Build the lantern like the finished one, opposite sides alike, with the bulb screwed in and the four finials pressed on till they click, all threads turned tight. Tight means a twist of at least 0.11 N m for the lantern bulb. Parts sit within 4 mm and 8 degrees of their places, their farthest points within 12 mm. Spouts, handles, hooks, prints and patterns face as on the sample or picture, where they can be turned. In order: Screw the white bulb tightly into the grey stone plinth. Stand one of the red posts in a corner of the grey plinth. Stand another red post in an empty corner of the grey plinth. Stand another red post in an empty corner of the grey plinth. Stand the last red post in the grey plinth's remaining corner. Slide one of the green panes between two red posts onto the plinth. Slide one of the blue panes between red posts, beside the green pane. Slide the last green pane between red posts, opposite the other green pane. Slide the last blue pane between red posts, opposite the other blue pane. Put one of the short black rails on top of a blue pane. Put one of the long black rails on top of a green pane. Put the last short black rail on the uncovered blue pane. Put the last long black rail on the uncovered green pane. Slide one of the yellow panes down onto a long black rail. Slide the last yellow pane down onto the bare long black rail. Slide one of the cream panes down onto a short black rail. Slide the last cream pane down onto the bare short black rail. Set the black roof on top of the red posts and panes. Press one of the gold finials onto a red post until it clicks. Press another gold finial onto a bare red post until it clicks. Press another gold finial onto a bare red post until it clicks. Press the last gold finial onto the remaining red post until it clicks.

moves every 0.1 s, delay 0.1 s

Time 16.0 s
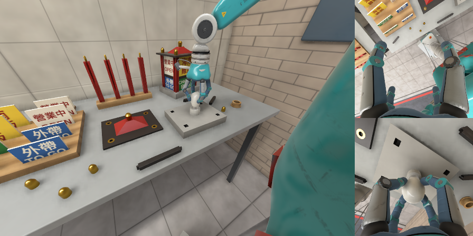C535 R519552356500600499597500524038t500474622i526500622m500525623r474500622e576455346 L419442262500600501570499571126t500573623i573500623m500427623r427500623e399423202 E455535

R501498500
R501498500
hold
hold
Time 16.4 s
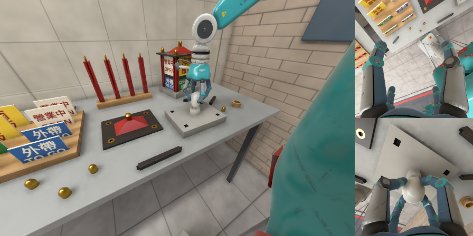C535 R519552356500600499597500524038t500474622i526500622m500525623r474500622e576455345 L419442262500600501570499571126t500573623i573500623m500427623r427500623e399423202 E455535

hold
hold
R500499500500510500500
R501499500500529500500
R501500500500543500500
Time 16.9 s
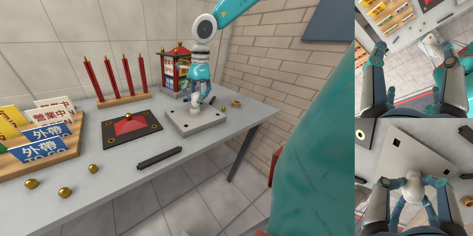C535 R519552356500600499599500512038t500474622i526500622m500525623r474500622e576455346 L419442262500600501570499571126t500573623i573500623m500427623r427500623e399423202 E455535

R501500500500547500500
R501500500500548500500
R501500500500548500500
R501500500500548500500
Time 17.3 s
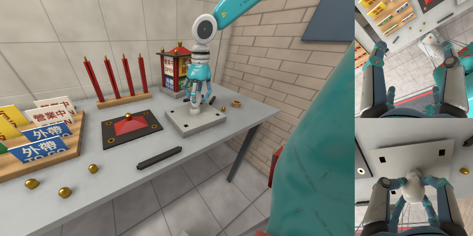C535 R519552356500600499584500446038t500474622i526500622m500525623r474500622e577456346 L419442262500600501570499571126t500573623i573500623m500427623r427500623e399423202 E455535

R501500500500548500500
R501500500500548501500
R501501500500548501500
R501500500500548500500
